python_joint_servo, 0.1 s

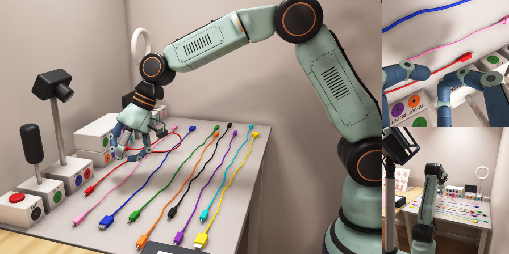R joints -9 12 91 22 42 -50, 583 155 71, 34 34 -88, 63 61 48, 13, tips 0 -30 133, 6 2 134, -7 2 134. Torso joints 51. Base. Camera 149 843 446, 30 -89 -35, -95 -32 -2
arm.servo_j([-0.153, 0.210, 1.584, 0.382, 0.737, -0.870])
arm.gripper.move(0.013)
arm.move_thumb(0.000, -0.030, 0.133)
arm.move_index(0.006, 0.002, 0.134)
arm.move_middle(-0.007, 0.002, 0.134)
torso.move(0.051)
base.move(0.000, 0.000, 0.000)

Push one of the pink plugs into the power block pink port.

arm.servo_j([-0.181, 0.245, 1.539, 0.437, 0.778, -1.008])
arm.gripper.move(0.008)
arm.move_thumb(0.000, -0.028, 0.132)
arm.move_index(0.003, 0.002, 0.132)
arm.move_middle(-0.004, 0.002, 0.132)
